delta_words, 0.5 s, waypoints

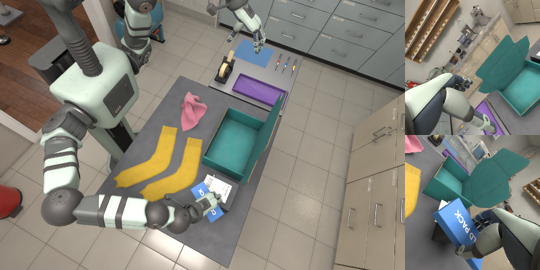R 59 785 114, 12 99 6, 83 -13 55, 53, tips 12 8 105, 18 73 106, 3 73 105, -11 73 102. L 157 455 556, 0 100 0, -90 0 43, 81, tips 13 10 103, 18 -89 104, 3 -89 105, -11 -90 102. Base. Camera 929, 5 89 44, 100 -5 0

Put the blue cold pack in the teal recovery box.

R right 51 up 10 away 106 tipaway 2 cw 30 close 15t501514499i499494500m500495499r500497500 L left 1 away 1 B500500500
